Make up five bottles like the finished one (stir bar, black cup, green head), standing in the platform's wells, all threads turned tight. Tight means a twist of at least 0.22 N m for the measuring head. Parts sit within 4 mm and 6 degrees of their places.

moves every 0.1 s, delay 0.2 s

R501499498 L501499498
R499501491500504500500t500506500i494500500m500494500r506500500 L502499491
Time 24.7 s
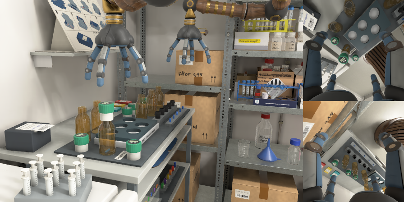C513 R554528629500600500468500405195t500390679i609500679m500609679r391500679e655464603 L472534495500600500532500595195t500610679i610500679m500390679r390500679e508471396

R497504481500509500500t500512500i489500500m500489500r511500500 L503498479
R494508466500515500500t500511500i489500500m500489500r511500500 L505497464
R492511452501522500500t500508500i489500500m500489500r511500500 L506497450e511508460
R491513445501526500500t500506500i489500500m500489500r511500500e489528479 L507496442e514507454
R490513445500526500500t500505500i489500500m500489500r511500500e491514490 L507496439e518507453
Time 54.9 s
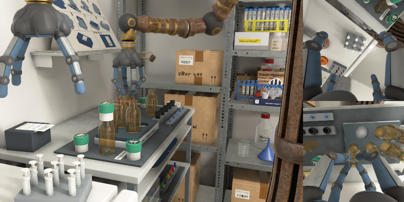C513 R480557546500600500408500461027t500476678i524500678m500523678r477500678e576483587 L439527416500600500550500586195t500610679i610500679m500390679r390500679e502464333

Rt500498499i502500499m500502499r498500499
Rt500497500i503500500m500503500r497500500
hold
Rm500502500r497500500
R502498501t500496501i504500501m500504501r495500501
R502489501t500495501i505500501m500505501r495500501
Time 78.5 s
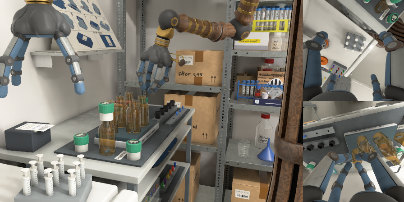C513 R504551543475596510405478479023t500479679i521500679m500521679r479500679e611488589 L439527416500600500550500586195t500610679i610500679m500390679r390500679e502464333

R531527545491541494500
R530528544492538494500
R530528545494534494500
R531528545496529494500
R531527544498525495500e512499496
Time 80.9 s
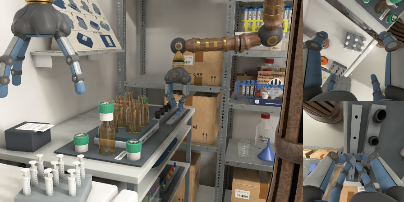C513 R537579593500600500450500587023t500479679i521500679m500521679r479500679e639495574 L439527416500600500550500586195t500610679i610500679m500390679r390500679e502464333

R501523500t500506500i494500500m500495500r505500500
R501520500m500495500r505500500
R501512500t500506500i494500500m500494500r505500500
Rt500506500i494500500m500494500r506500500
Rt500506500i494500500m500494500r506500500
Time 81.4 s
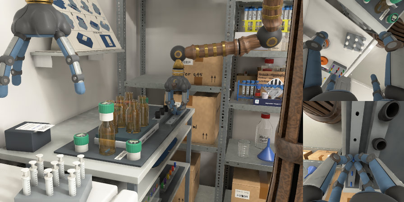C513 R537590593500600500450500587011t500485679i516500679m500516679r484500679e637496573 L439527416500600500550500586195t500610679i610500679m500390679r390500679e502464333

Rt500506499i493500499m500494499r506500499
Rt500501499i493500499m500498499r507500499
Rt500505497i493500496m500492496r507500496
R501498500t500509495i488500492m500487492r512500492
R501489499t500513493i483500488m500482489r516500489
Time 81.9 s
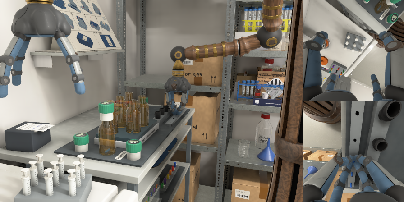C513 R537589593500600500450500587005t500489680i511500681m500513680r488500681e637496573 L439527416500600500550500586195t500610679i610500679m500390679r390500679e502464333

R499479497t500511493
R492471490500499501500i484500490
R485467481
R478464473500499501500t500511494
R473462468500498502500
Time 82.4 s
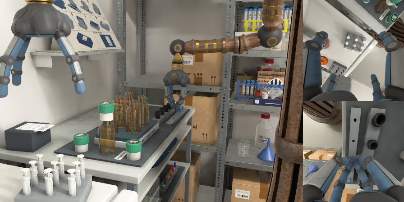C513 R535580590499600500450499586002t500490679i511500679m500512679r489500679e638496573 L439527416500600500550500586195t500610679i610500679m500390679r390500679e502464333

R470463465500497503500
R469466463500497503500
R468470462500498503500
R467473461501498503500
R466476460501497504500e465508492
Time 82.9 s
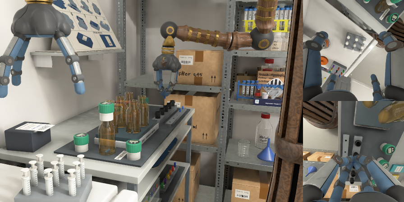C513 R519560572495600501446497584002t500490679i511500679m500512679r489500679e628499572 L439527416500600500550500586195t500610679i610500679m500390679r390500679e502464333

R464479459500496504500e464507491
R464482459500496505500e463506488
R464486459501496506500e465505488
R462489459502494507500e467503490
R462493460502493509500e469501491
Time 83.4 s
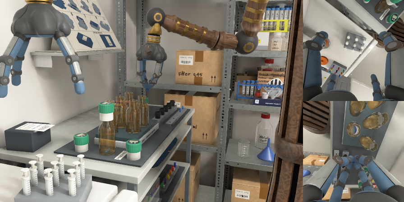C513 R496548547487599501441491580002t500490679i511500679m500512679r489500679e605504565 L439527416500600500550500586195t500610679i610500679m500390679r390500679e502464333

R463497461502493510500e473500493
R465500465502493510500e477499494
R473501474502494509500e483499496
R482502484501495507500
R492502493
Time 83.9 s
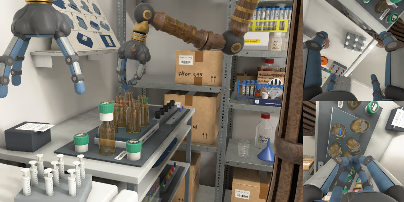C513 R476546527473596503434479572002t500490679i511500679m500512679r489500679e591503561 L439527416500600500550500586195t500610679i610500679m500390679r390500679e502464333

R498500499
hold
R502500501500500501500
R502500501
hold
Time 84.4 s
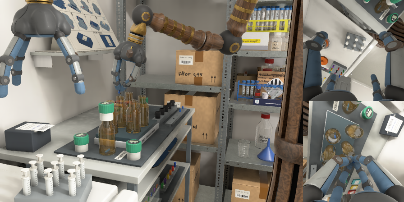C513 R474547525470595502433477570002t500490679i511500679m500512679r489500679e590504561 L439527416500600500550500586195t500610679i610500679m500390679r390500679e502464333

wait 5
R502499501
hold
hold
hold
R502507500t500505497i492500496m500492496r508500496
R502514500t500499500i499500500m500499500r501500500
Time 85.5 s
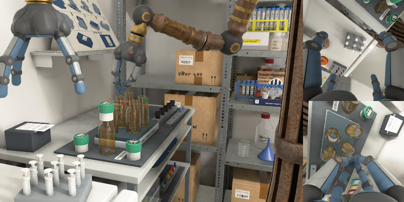C513 R474547526469595502433477570002t500490679i511500679m500512679r489500679e590504561 L439527416500600500550500586195t500610679i610500679m500390679r390500679e502464333

R502512501i501500500m500501500r499500500
R502505501t500499499i501500499m500501499r499500499
R502501501t500499499i502500499m500502499r498500499
Rt500498499i503500499m500503499r497500499
Rt500493500i507500500m500506500r493500500
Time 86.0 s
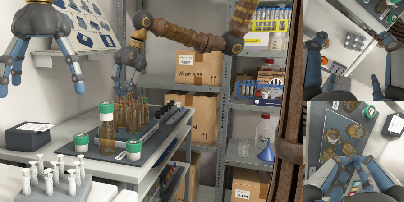C513 R474552526469595502433477570007t500487679i513500679m500514679r486500679e592505560 L439527416500600500550500586195t500610679i610500679m500390679r390500679e502464333

Rt500494500i505500500m500504500r496500500
Rt500497500
R502499501t500498500i503500500m500502500r498500500
R504495503t500497500i503500500m500503500r497500500
R507491507500501499500
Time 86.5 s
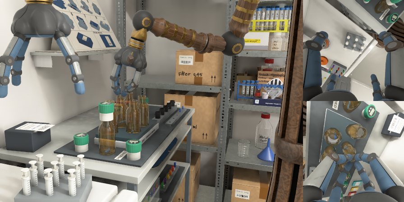C513 R474552526469595502433477570017t500481679i518500679m500518679r481500679e592505560 L439527416500600500550500586195t500610679i610500679m500390679r390500679e502464333

R515493516499502498500e508498507
R523499526499503497500e518498510
R530503535499503497500e526498511
R534505541498504496500e529497513
R536507544498504495500
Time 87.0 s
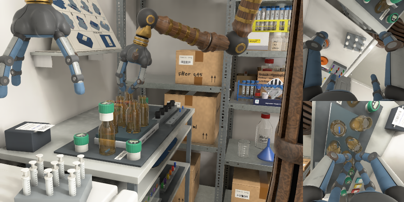C513 R481550534472596502434479572023t500478679i521500679m500521679r479500679e597504562 L439527416500600500550500586195t500610679i610500679m500390679r390500679e502464333

R536509545499504495500
R536511545499504495500
R535513545499503495500
R534515545499503496500
R533517546499503497500e527488515
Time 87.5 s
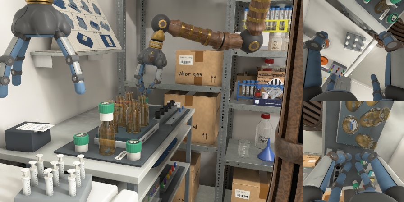C513 R500555558479598502439486578023t500478679i521500679m500521679r479500679e615502570 L439527416500600500550500586195t500610679i610500679m500390679r390500679e502464333

R533518545499503497500
R533518545499503497500
R533518545499503496500
R533517545500503496500
R533516544500504496500
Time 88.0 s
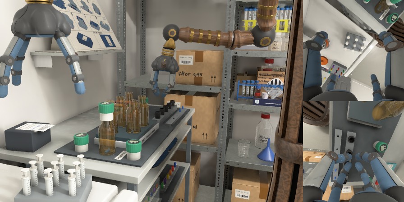C513 R519566585486599501443491581023t500478679i521500679m500521679r479500679e633495577 L439527416500600500550500586195t500610679i610500679m500390679r390500679e502464333

R534516544499504496500
R534515544499504496500
R534515543500505495500e508490511
R533514542500505495500
R530513539500504495500
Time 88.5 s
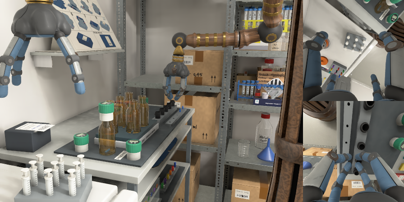C513 R537575610494600500449497586023t500478679i521500679m500521679r479500679e641490581 L439527416500600500550500586195t500610679i610500679m500390679r390500679e502464333

R524510530500504496500
R516506519
R509502510501501499500
R504500504
hold
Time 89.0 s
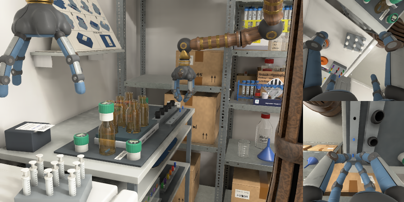C513 R548580624499600500453500588023t500478679i521500679m500521679r479500679e643487584 L439527416500600500550500586195t500610679i610500679m500390679r390500679e502464333

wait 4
R501499499
hold
R500500499
R500500499
hold
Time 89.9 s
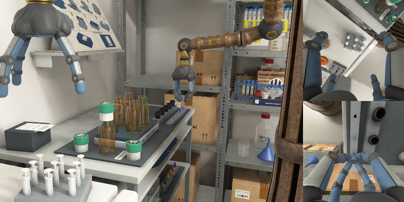C513 R548580624500600501453499589023t500478679i521500679m500521679r479500679e643487584 L439527416500600500550500586195t500610679i610500679m500390679r390500679e502464333

R501500500
R501508500
R501518499t500502500i497500500m500498500r502500500
R501522499t500505500i495500500m500495500r505500500
R501520499i494500500m500495500e492503500
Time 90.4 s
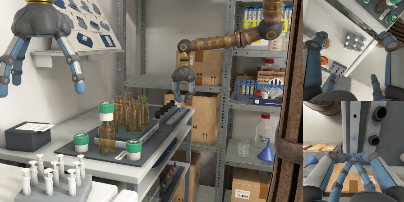C513 R548582624500600500453500588023t500478679i521500679m500521679r479500679e642487584 L439527416500600500550500586195t500610679i610500679m500390679r390500679e502464333

R501512499500500500500t500505500i494500500m500494500r505500500
Rt500505500i494500500m500494500r505500500
R501500499i494500499m500494499r505500500
Rt500505500i493500499m500494499r506500499
Rt500505500i494500499m500494499r506500499
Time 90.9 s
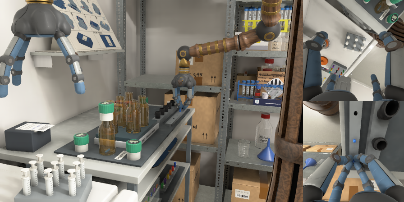C513 R548590624500600500454500589007t500487679i513500680m500513679r486500679e640489583 L439527416500600500550500586195t500610679i610500679m500390679r390500679e502464333

Rt500502499i496500498m500496498r504500498
R501499500t500505496i490500494m500490494r509500494
R500492499t500509493i485500490m500485490r515500490
R499482498i484500490
R494478490500500501500
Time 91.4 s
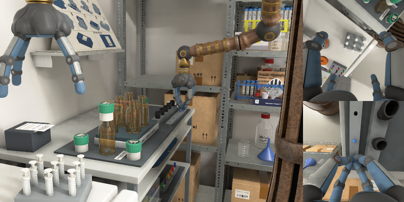C513 R548589624500600500453500589003t500488679i511500680m500511679r488500679e640489583 L439527416500600500550500586195t500610679i610500679m500390679r390500679e502464333

R487479480500499502500i485500491
R479477470500498502500
R473474463500498503500e494503498
R470473460501497504500
R470474460501497504500
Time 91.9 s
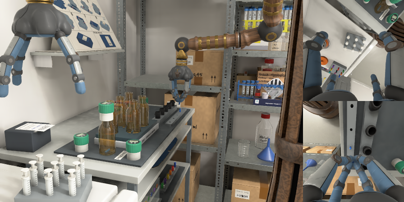C513 R539576612496600501452498587002t500488678i510500679m500511679r488500678e641490582 L440527416500600500550500586195t500610679i610500679m500390679r390500679e502464333

R469475460500497504500
R469475460500497504500
R468475461500497504500
R467476461501497504500e476507498
R466477461501497504500e474507498
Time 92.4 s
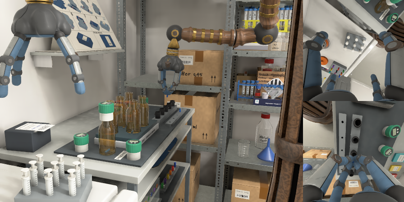C513 R521562590489599502447492585002t500488678i510500679m500511679r488500678e633494579 L439527416500600500550500586195t500610679i610500679m500390679r390500679e502464333

R466477462501497505500e472508496
R466478461501497505500e470508494
R465478462501497505500e468507494
R465480461501497505500e467506492
R465483461501497506500e467506491
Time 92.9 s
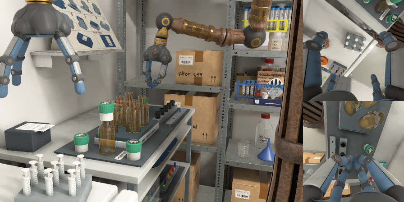C513 R503550571482598503444487582002t500488678i510500679m500511678r488500678e621497577 L439527416500600500550500586195t500610679i610500679m500390679r390500679e502464333

R466492461501496506500e470506490
R469500463502496506500e474506489
R477504471502497506500e482505490
R485505482501498505500
R494504492
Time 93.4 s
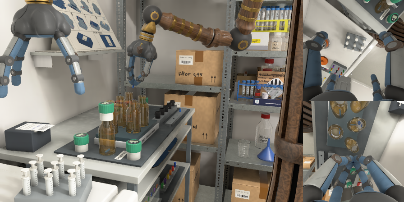C513 R483546548472596504440479577002t500488678i510500679m500511678r488500678e602501571 L439527416500600500550500586195t500610679i610500679m500390679r390500679e502464333

R499502498
R501500500500499501500
hold
hold
hold
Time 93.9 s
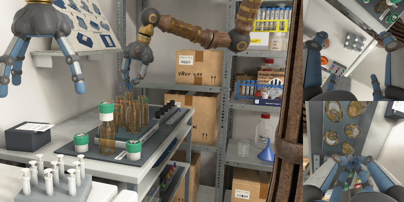C513 R481547546469595504439477576002t500488678i510500679m500511678r488500678e601501570 L439527416500600500550500586195t500610679i610500679m500390679r390500679e502464333

hold
hold
R503499501
hold
R502500501
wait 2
